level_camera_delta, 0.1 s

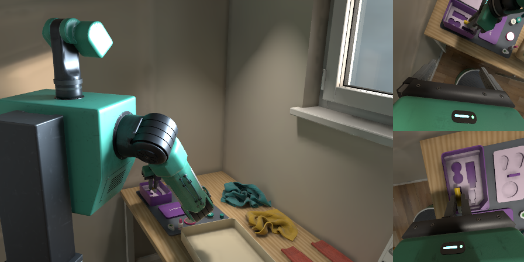R -191 725 1521, -15 94 30, 89 -1 46, 13. L -360 593 1425, 34 91 26, 65 -2 -76, 110. Base. Camera 812, 1 28 96, 100 -2 0

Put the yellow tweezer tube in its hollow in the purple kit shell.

R501518500500500500497 L500500500
